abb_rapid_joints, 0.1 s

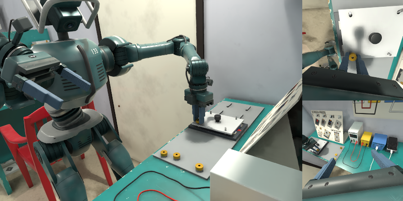R joints 56 61 -16 141 -100 88 33, 395 -195 1112, 70 40 -59, 52 -85 4, 110. L joints 94 59 -103 108 -91 80 122, 436 273 855, 0 0 -100, 96 -28 0, 21. Torso joints 334. Base. Camera 810 -392 1234, -64 68 -35, 75 65 -10
T_ROB_R: MoveAbsJ [56.2,61.4,-15.6,141.0,-100.4,87.5,33.2], vmax, fine, tool0;
T_ROB_R: g_MoveTo 110.0;
T_ROB_L: MoveAbsJ [93.9,58.6,-103.3,107.8,-90.9,79.9,122.4], vmax, fine, tool0;
T_ROB_L: g_MoveTo 21.4;
Set_torso [333.7];
Set_base [0.0,0.0,0.0];

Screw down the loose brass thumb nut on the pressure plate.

T_ROB_R: MoveAbsJ [55.7,61.5,-15.5,141.1,-100.6,87.3,33.1], vmax, fine, tool0;
T_ROB_L: MoveAbsJ [94.4,58.4,-104.3,107.7,-90.7,79.4,94.0], vmax, fine, tool0;
T_ROB_L: g_MoveTo 13.7;
Set_torso [335.3];
Set_base [0.0,0.2,0.0];
